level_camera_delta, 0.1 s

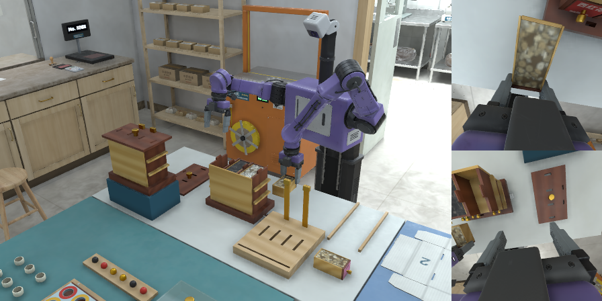R -66 731 1718, -12 98 -16, -79 0 61, 94. L 250 922 1578, 1 100 -1, -80 1 60, 56. Base. Camera 1009, -1 44 90, 100 3 0

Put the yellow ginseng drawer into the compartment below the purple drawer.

R500500500 L445506546501500501490 B500500500
